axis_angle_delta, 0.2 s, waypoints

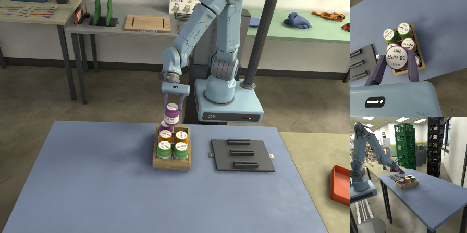R 411 -288 182, 75 -14 -64, -18 -98 -1, 47. Camera 1249 -328 803, -78 7 -63, 3 100 7

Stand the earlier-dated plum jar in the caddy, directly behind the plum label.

position: -1.0 4.3 -0.7; rotation: 0.08 -0.09 0.99 3.7; gripper: 3.8
